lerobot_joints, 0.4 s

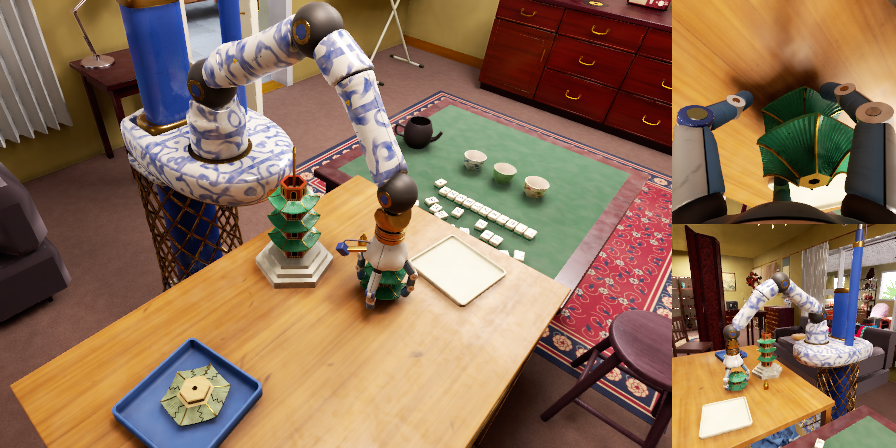R joints -11 52 -13 88 12 40 -112, 586 13 26, 1 -4 -100, -28 96 -5, 89, tips 0 -47 147, 50 22 147, -50 22 147. Torso joints 582. Base. Camera 930 -557 757, -49 59 -64, 73 68 5
{"j1.pos": -11.4, "j2.pos": 52.5, "j3.pos": -12.8, "j4.pos": 88.4, "j5.pos": 11.9, "j6.pos": 39.7, "j7.pos": -112.0, "grip.pos": 63, "thumb_x.pos": 0.0, "thumb_y.pos": -47.0, "thumb_z.pos": 147.0, "index_x.pos": 50.5, "index_y.pos": 22.3, "index_z.pos": 146.7, "middle_x.pos": -50.3, "middle_y.pos": 22.4, "middle_z.pos": 146.7, "t1.pos": 582.3, "forward.pos": 0.0, "left.pos": 0.0, "turn_left.pos": 0.0}

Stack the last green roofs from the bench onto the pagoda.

{"j1.pos": -10.0, "j2.pos": 42.9, "j3.pos": -13.0, "j4.pos": 88.0, "j5.pos": 11.6, "j6.pos": 50.5, "j7.pos": -113.5, "grip.pos": 52, "thumb_x.pos": 0.0, "thumb_y.pos": -46.8, "thumb_z.pos": 147.0, "index_x.pos": 34.6, "index_y.pos": 19.4, "index_z.pos": 146.3, "middle_x.pos": -34.5, "middle_y.pos": 19.5, "middle_z.pos": 146.3, "t1.pos": 581.7, "forward.pos": 0.0, "left.pos": 0.1, "turn_left.pos": 0.0}
